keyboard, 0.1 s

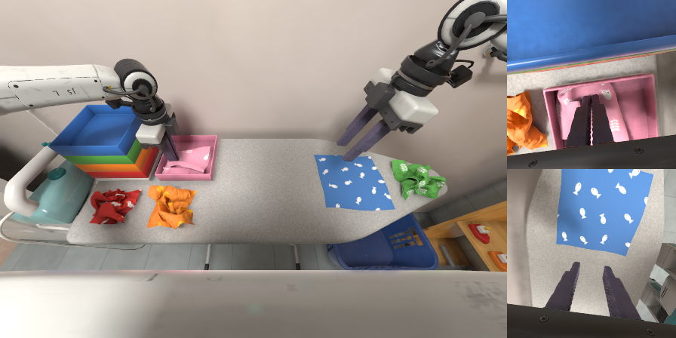R 235 321 288, -20 98 0, 0 0 -100, 40. L -261 434 345, -9 100 0, 0 0 100, 4. Base. Head 0 55. Camera 1345, 0 82 57, 100 0 0

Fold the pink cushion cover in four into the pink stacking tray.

L> w2 z3
